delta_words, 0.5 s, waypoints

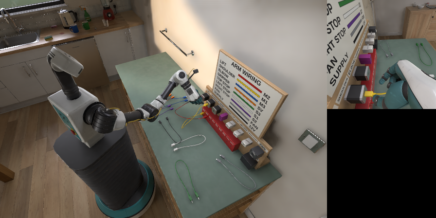R 207 825 858, 60 79 14, 13 8 -99, 15, tips 15 25 125, 15 67 125, 6 44 74, -10 40 66, -21 40 59. Base. Camera 1039, -5 72 69, 100 6 0

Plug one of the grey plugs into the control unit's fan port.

R left 2 up 2 tipaway 0 close 1t500500500i500499500m500500500r500500500l500500500 B499499500
